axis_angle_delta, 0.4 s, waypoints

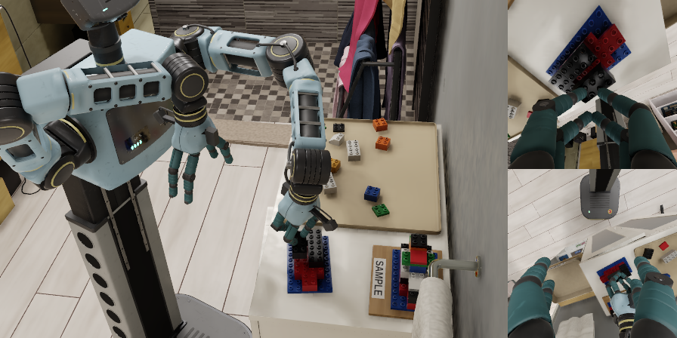R 338 -86 285, 0 0 -100, 0 100 0, 112, tips 19 -66 131, 19 66 131, -19 66 131, -19 -66 131. L 474 18 99, -26 6 -97, -22 -97 0, 14, tips 19 15 131, 19 -15 131, -19 -6 128, -19 6 128. Base. Camera 984 -759 1062, -47 61 -64, 83 55 -8

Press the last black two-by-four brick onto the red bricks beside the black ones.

right position: 0.0 0.0 0.0
left position: 0.0 -0.2 -0.6; rotation: -0.67 -0.74 0.04 0.3; gripper: 0.0; thumb: 0.0 -0.3 -0.1; index: 0.0 0.6 -0.2; middle: 0.0 -0.3 0.1; ring: 0.0 0.4 0.1
base: 0.0 0.0 0.0
